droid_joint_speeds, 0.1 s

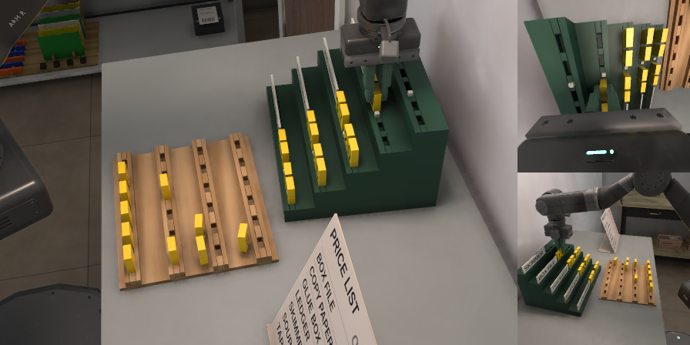R joints 27 63 37 0 80 93, 661 -378 167, 0 0 -100, -87 49 0, 11. Torso joints 528. Base. Camera 49 -1020 901, 36 60 -72, 82 -57 -6

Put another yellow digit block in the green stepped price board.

[0.00, 0.00, 0.02, 0.00, -0.01, 0.00, 0.77, -0.001, 0.000, 0.000, 0.00]
